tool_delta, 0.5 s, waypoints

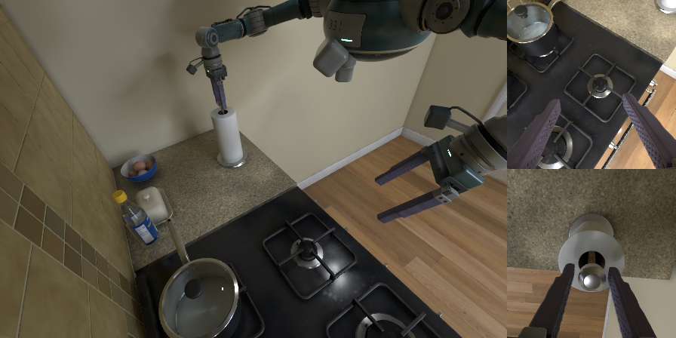R -168 409 845, 0 100 0, -51 0 86, 43. L 208 359 293, -55 81 20, 30 -3 95, 80. Camera 685, -7 67 74, 99 10 0

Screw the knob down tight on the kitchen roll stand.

R500500500500500494460 L500500500
